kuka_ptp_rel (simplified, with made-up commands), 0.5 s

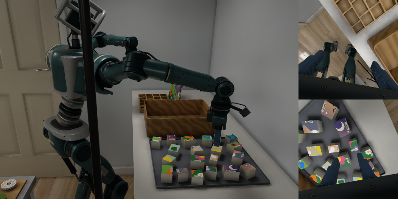R joints 40 117 -67 73 -60 74 17, 182 -725 166, 4 1 -100, -88 -48 -4, 42. L joints 106 9 -87 102 -74 92 -87, 350 -40 231, 0 0 -100, 0 -100 0, 110. Torso joints 404. Base. Camera -568 -1120 630, 66 67 -35, 71 -70 1

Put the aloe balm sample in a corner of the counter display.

R: PTP_REL {A1 -0.19, A2 0.65, A3 -1.87, A4 0.86, A5 -0.47, A6 -1.12, A7 -0.25}
